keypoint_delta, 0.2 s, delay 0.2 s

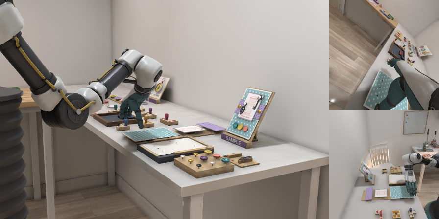R -111 314 1290, -1 100 1, -48 -1 88, 96, tips 15 -32 111, 21 124 112, 4 125 113, -13 126 109, -29 121 88. Base. Camera 379, 0 20 98, 100 -1 0

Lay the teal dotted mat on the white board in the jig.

R500520500t500510505i500493505m500495503r500497503l501498502 B500500500
